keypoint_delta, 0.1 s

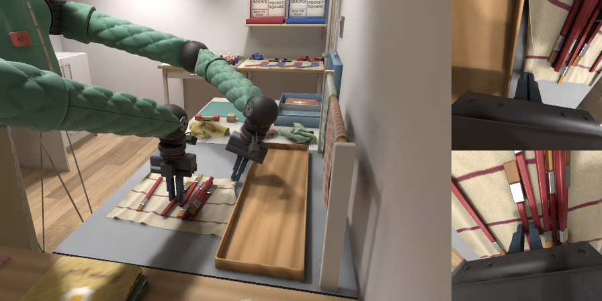R -138 476 847, 0 100 0, 96 0 -27, 11. L 25 467 951, -33 94 7, -92 -34 20, 2. Base. Camera 494, 0 38 93, 100 1 0

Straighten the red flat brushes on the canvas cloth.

R501496500504499499496499501 L500500500495498501504501499 B500500500
